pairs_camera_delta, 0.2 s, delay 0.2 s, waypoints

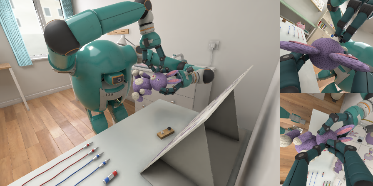R 71 -112 594, 26 87 42, 88 -4 -47, 5, tips 0 -11 146, 12 9 147, -12 11 147. L 95 -54 618, -98 12 -15, -18 -87 46, 81, tips 0 49 146, 12 -49 147, -12 -48 146. Base. Camera 380, -5 -91 -40

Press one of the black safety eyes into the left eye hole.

R: position x=+1 y=+7 z=+3 rotation rx=+0.0 ry=-0.1 rz=+0.0 grip=-5 thumb thumb_x=+0 thumb_y=+5 thumb_z=-2 index index_x=+0 index_y=-1 index_z=-1 middle middle_x=+0 middle_y=-5 middle_z=-2 | L: position x=-1 y=-1 z=-1 rotation rx=-0.3 ry=-0.1 rz=+0.0 grip=-15 thumb thumb_x=+0 thumb_y=-27 thumb_z=-4 index index_x=+0 index_y=+23 index_z=-2 middle middle_x=+0 middle_y=+22 middle_z=-2 | base forward=+0 left=+0 turn_left=+0.0
